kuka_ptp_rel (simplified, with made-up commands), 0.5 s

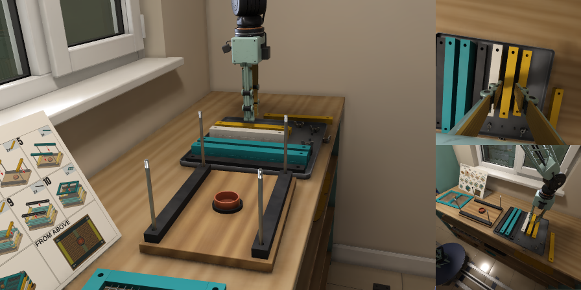R joints 26 62 68 0 50 -55, 914 -430 91, 0 0 -100, 49 -87 0, 38. Torso joints 252. Base. Camera -1 492 492, 71 -60 -37, -66 -75 -5

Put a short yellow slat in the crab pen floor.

PTP_REL {A1 0.00, A2 0.77, A3 0.04, A4 0.00, A5 -0.83, A6 0.51}
